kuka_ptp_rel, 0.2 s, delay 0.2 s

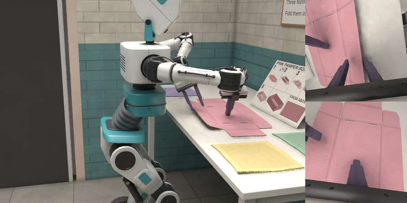R joints 87 42 -93 101 98 -63 -27, 477 -79 19, 5 42 -91, 99 -12 0, 0. L joints 105 9 -103 131 72 -83 28, 333 2 41, 42 -5 -91, -90 11 -42, 50. Torso joints 265. Base. Camera -284 -1582 536, 22 94 -27, 97 -23 1

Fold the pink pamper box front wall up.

R: PTP_REL {A1 0.02, A2 0.05, A3 -0.01, A4 0.08, A5 -0.01, A6 0.02, A7 0.02}
R: GRIP(0.2)
L: PTP_REL {A1 -0.02, A2 -0.04, A3 -0.04, A4 -0.01, A5 -0.05, A6 -0.01, A7 0.03}
